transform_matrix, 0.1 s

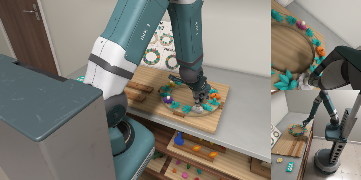R 497 -119 74, 1 0 -100, 95 -30 1, 0, tips 14 43 124, 16 54 126, 6 44 70. Base. Camera -195 -259 595, 69 46 -56, 54 -84 -3
matrix: 0.298 0.954 0.014 0.497 0.954 -0.298 -0.002 -0.119 0.002 0.014 -1.000 0.074; gripper: 0.000; thumb: 0.014 0.043 0.124; index: 0.016 0.054 0.126; middle: 0.006 0.044 0.070
base: 0.000 0.000 0.000

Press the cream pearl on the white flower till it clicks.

matrix: 0.299 0.954 0.001 0.495 0.954 -0.299 0.000 -0.119 0.001 0.001 -1.000 0.060; thumb: 0.016 0.050 0.122; index: 0.017 0.047 0.124
